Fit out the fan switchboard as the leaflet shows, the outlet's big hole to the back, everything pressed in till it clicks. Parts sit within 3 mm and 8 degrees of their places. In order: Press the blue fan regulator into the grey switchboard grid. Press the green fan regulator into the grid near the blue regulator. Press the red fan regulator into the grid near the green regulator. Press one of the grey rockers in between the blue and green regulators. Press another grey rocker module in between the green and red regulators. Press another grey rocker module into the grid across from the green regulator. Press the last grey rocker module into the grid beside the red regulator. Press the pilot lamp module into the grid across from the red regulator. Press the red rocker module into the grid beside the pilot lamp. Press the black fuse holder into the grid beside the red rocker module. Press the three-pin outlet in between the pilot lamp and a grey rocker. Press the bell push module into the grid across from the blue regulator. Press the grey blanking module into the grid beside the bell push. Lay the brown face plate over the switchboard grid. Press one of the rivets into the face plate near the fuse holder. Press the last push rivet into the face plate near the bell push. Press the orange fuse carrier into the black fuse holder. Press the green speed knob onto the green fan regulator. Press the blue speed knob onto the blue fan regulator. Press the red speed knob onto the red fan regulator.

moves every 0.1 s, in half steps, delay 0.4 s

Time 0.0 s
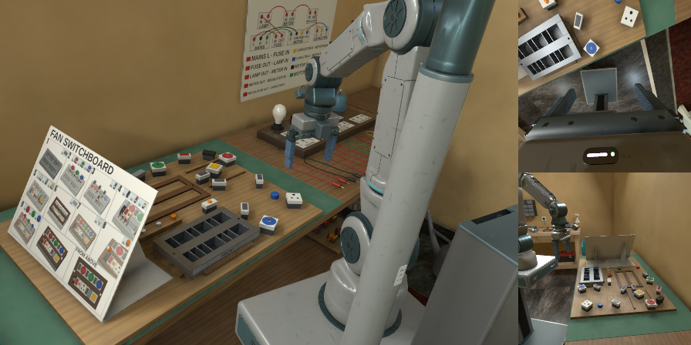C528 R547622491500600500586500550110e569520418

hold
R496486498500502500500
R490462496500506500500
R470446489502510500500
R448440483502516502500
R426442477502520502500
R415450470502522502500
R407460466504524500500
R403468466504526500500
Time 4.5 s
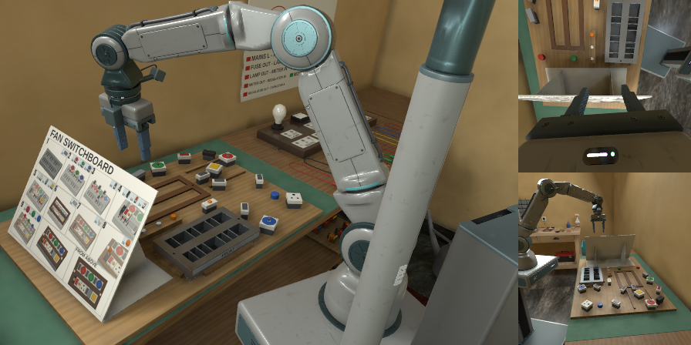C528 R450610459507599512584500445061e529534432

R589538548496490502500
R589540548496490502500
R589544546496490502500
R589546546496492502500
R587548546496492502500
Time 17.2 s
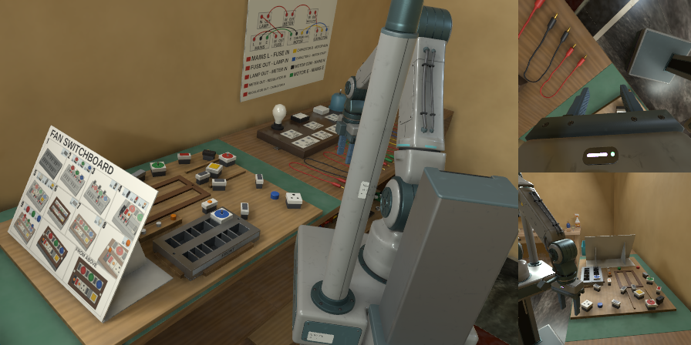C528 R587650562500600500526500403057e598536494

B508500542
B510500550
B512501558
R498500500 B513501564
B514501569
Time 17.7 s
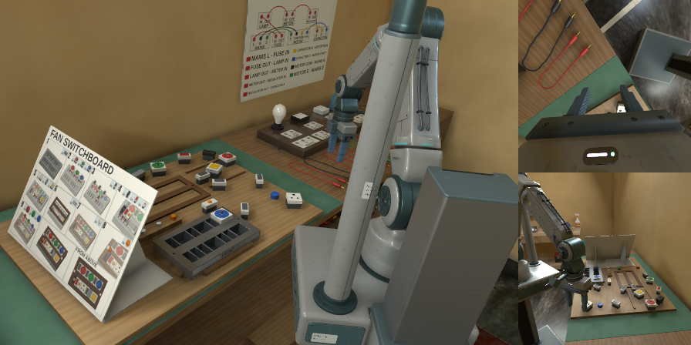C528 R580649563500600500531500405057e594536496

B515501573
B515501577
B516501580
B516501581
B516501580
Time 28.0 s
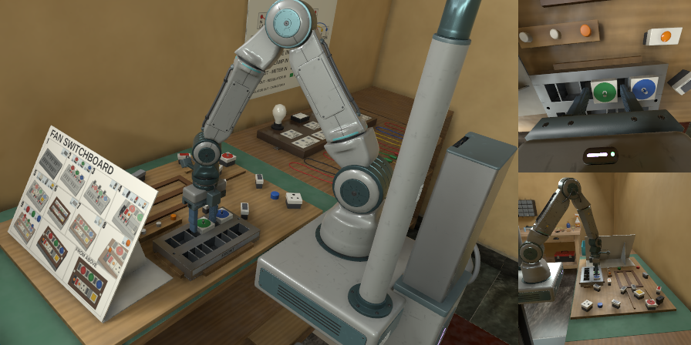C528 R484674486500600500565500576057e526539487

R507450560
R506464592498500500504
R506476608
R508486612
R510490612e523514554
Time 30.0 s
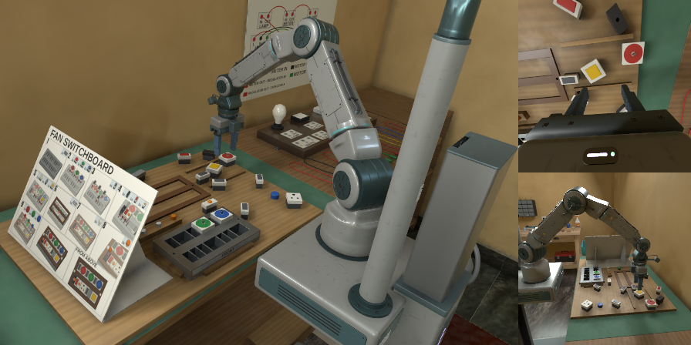C528 R490661575500600500567500574061e544555528

hold
hold
hold
hold
R498512500
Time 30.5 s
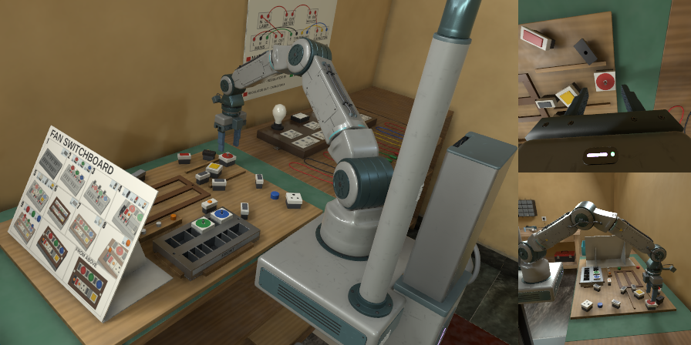C528 R492668596500600500567500574061e544569538

R498526500
R498536502
R500538500
R500532500
R500522500
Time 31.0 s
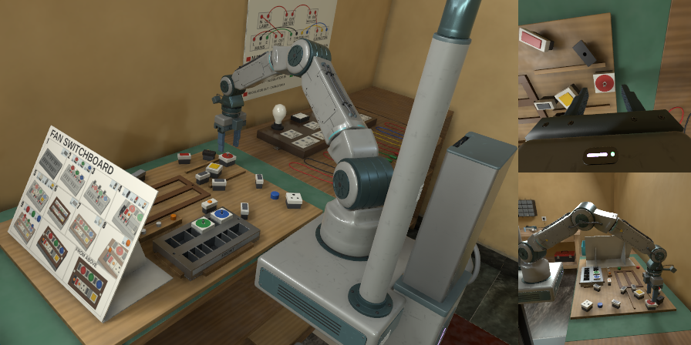C528 R492669596500600500567500574061e544570538

R500512500500502500500
hold
R500502498
R500502500500500500460
R500500500500500500460
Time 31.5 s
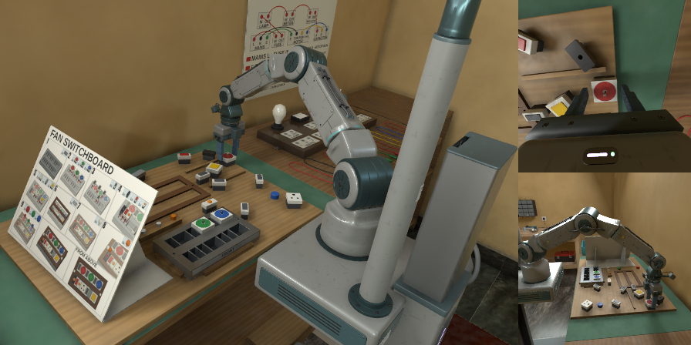C528 R491677596500600500567500574061e542574540

R500498500500500500460
R500498500500500500490
R500496500500500500490
R500476500500498500490
R500452496
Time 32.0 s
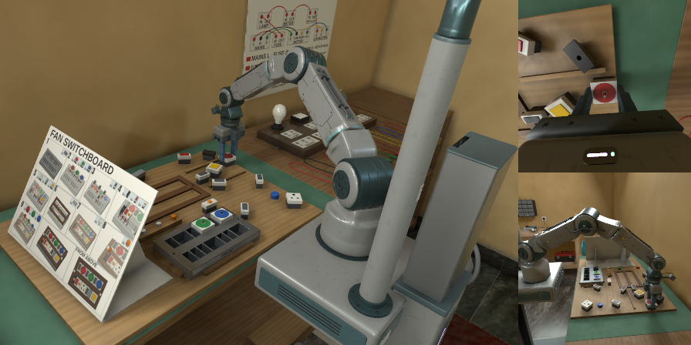C528 R491678596500600500568500573045e542575540

R496436474
R491436446
R487448420
R486464404
R484476396
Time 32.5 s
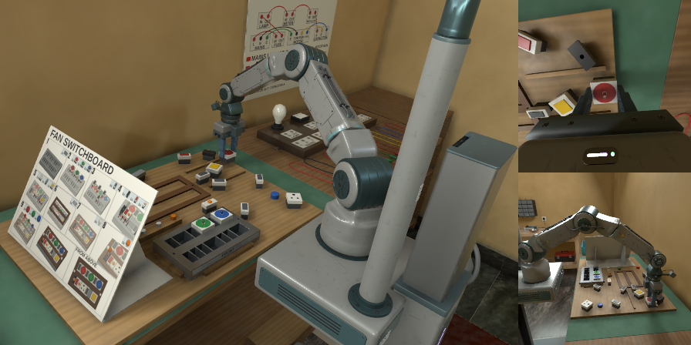C528 R491673596500600500567500574044e543572539

R482482394
R482486392
R482488392498498500500e499458454
R484490394e499464454
R484492396e495466452
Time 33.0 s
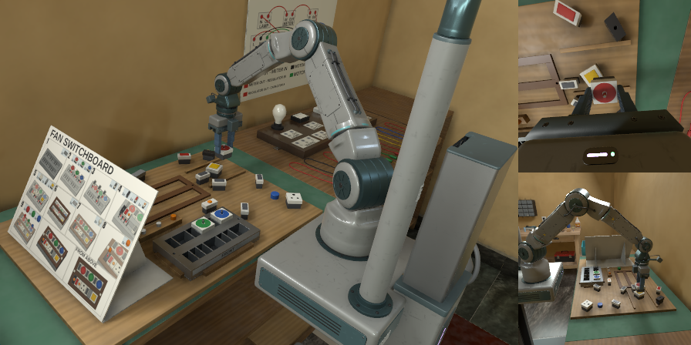C528 R488661575500600501567500574044e543554526

R482492392
R482494392
R484496394
R484498394500498500500
R482500394
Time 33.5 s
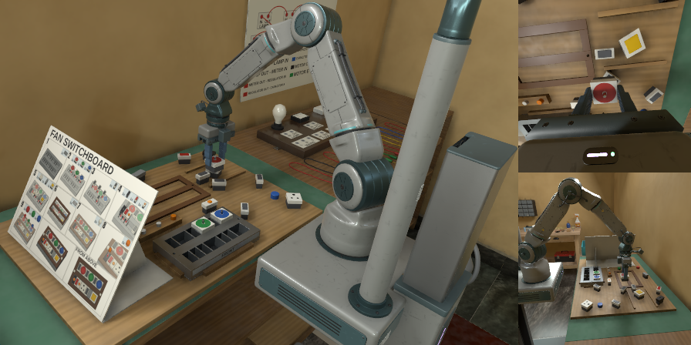C528 R484658548500600500567500574044e542543512

R482502394
R482504394
R484506394
R484508394498498500500
R484510398
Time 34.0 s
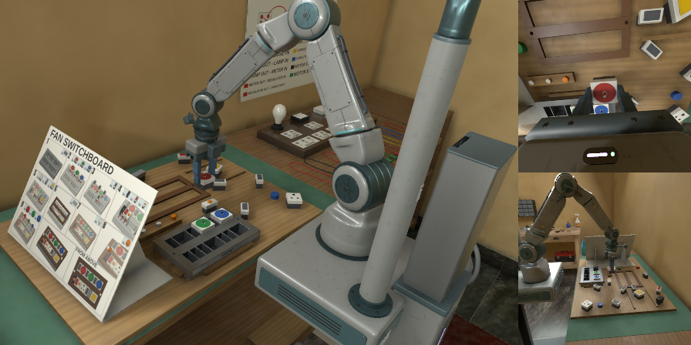C528 R479657516500600501566500575044e538536498

R486514408
R487516420e474508476
R491520440
R495524462
R496516480
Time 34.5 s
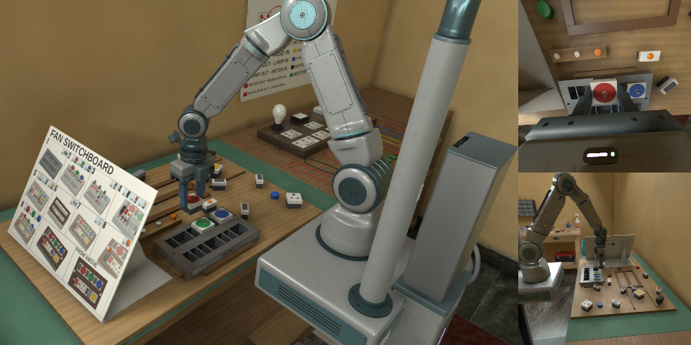C528 R475659488500600500566500575044e532534486

hold
hold
hold
R500510500
R500520500
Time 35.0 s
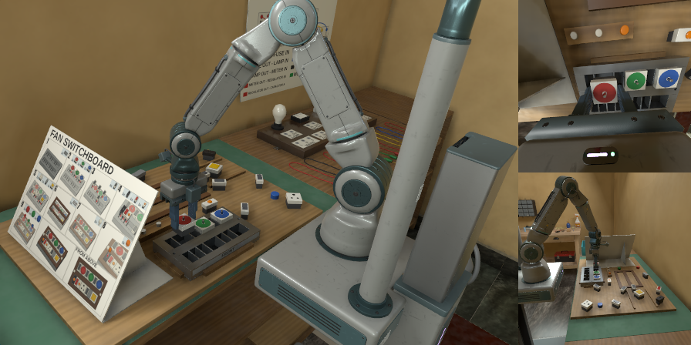C528 R472665473500600500566500576044e526537482

R500522500500498500500
R500518500
R502514500
R500514500
R500514500
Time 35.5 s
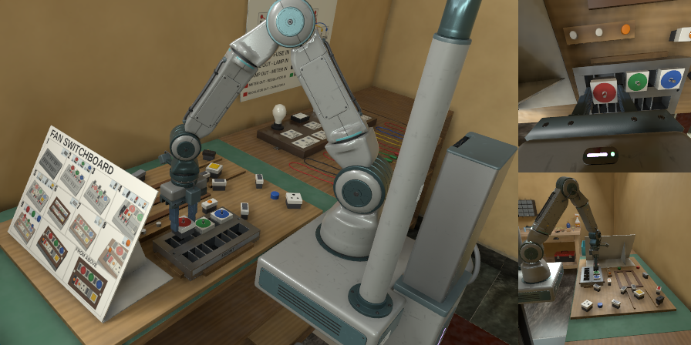C528 R472666473500600500566501575044e524538482

R500514500
R500514500
R500514500
R500516500
R500516500
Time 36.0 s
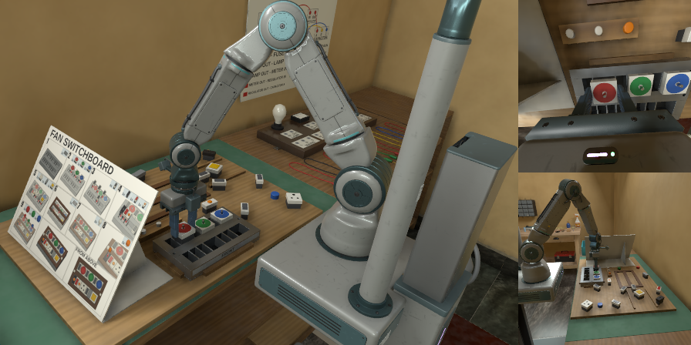C528 R472671473500600500565500576044e521540482

R500514500
R500518500
hold
hold
R500506500
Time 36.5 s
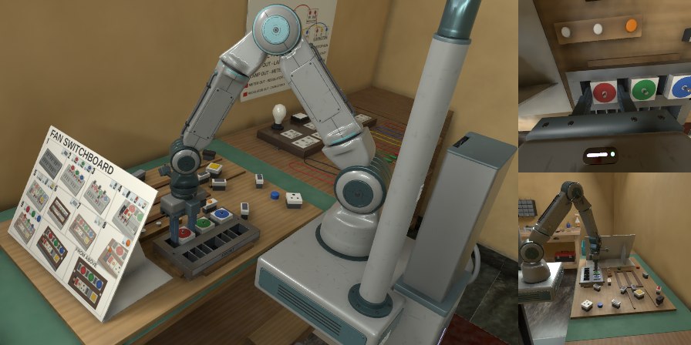C528 R472675473500600500565500576044e519542482

R500498500
R500496500
hold
hold
R500496500500500500513
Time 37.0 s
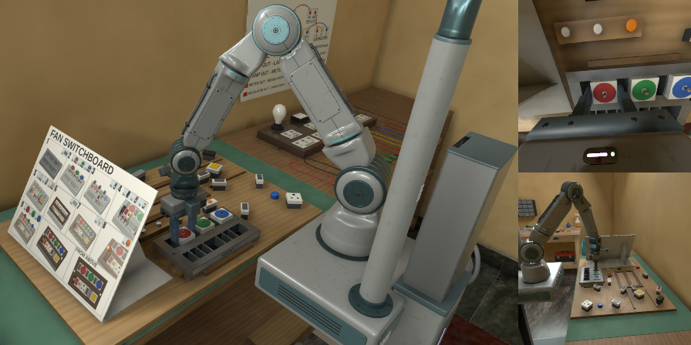C528 R472675473500600500565500576044e518542482

hold
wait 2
R500486500
R500462500
R514444514500492500500
R535442539500480500500
